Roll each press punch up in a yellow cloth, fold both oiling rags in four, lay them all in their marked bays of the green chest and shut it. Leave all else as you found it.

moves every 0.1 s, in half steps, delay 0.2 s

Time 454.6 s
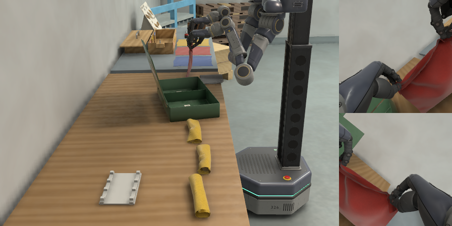C522 R531613835452587493413452489000t516541624i523547625m507551626r490543556l478542551e600654848 L528620785453588512585548478000t519456623i526445626m508450623r490457556l478458551e589642719

R509490501501500503500 L509490501
hold
R503498499
hold
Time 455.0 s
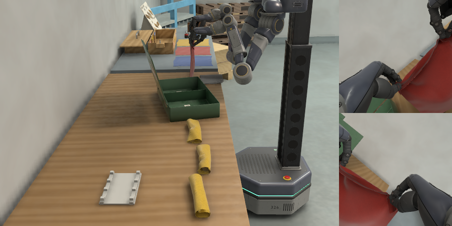C522 R533610835450587494414450488000t516541624i523547625m507551626r490543556l478542551e599653848 L530617786452587512584550478000t519456623i526445626m508450623r490457556l478458551e588642720

hold
L503498499
hold
hold
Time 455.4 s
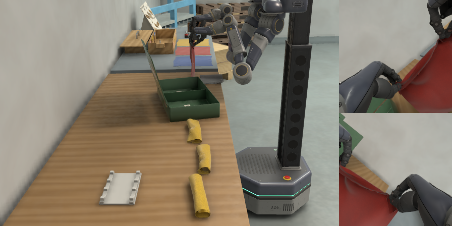C522 R533610835450587494414450488000t516541624i523547625m507551626r490543556l478542551e599653848 L530617786452587512584550478000t519456623i526445626m508450623r490457556l478458551e588642719

hold
hold
hold
hold
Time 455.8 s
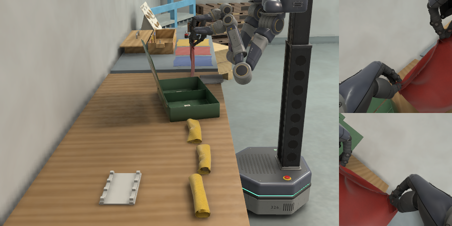C522 R533610835450587494414450488000t516541624i523547625m507551626r490543556l478542551e599653848 L530617785452587512584550478000t519456623i526445626m508450623r490457556l478458551e588642719

hold
hold
hold
hold
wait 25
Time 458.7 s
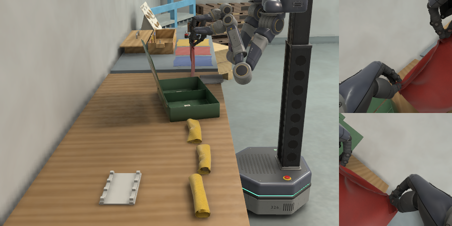C522 R533610835450587494414450488000t516542624i523547625m507551626r490543556l478542551e599653848 L530617785452587512584550478000t519456623i526445626m508450623r490457556l478458551e588642719

hold
hold
hold
hold
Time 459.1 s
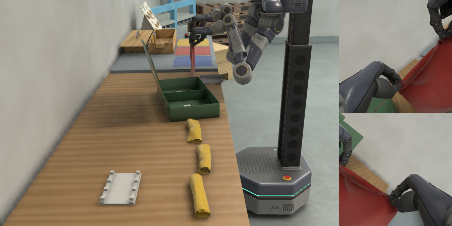C522 R533610835450587494414450488000t516542624i523547625m507551626r490543556l478542551e599653848 L530617785452587512584550478000t519456623i526445626m508450623r490457556l478458551e588642719

hold
hold
hold
hold
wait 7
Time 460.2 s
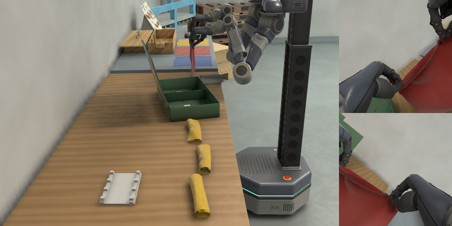C522 R533610835450587494414450488000t516542624i523547625m507551626r490543556l478542551e599653848 L530617785452587512584550478000t519456623i526445626m508450623r490457556l478458551e588642719

hold
hold
hold
hold
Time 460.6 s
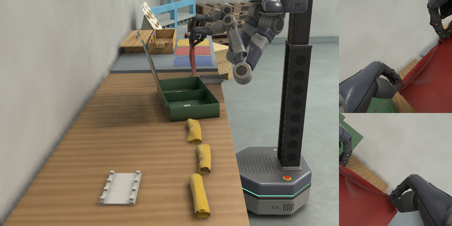C522 R533610835450587494414450488000t516542624i523547625m507551626r490543556l478542551e599653848 L530617785452587512584550478000t519456623i526445626m508450623r490457556l478458551e588642719

hold
hold
hold
hold
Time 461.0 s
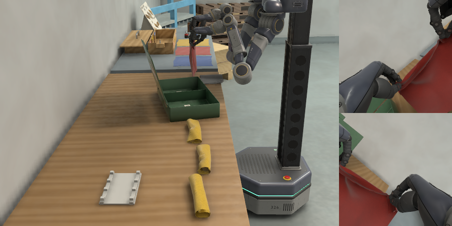C522 R533610835450587494414450488000t516542624i523547625m507551626r490543556l478542551e599653848 L530617785452587512584550478000t519456623i526445626m508450623r490457556l478458551e588642719

hold
hold
hold
hold
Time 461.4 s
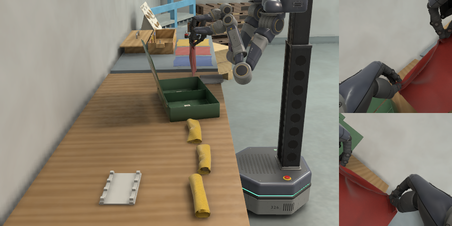C522 R533610835450587494414450488000t516542624i523547625m507551626r490543556l478542551e599653848 L530617785452587512584550478000t519456623i526445626m508450623r490457556l478458551e588642719

hold
hold
hold
R499502502 L499502502
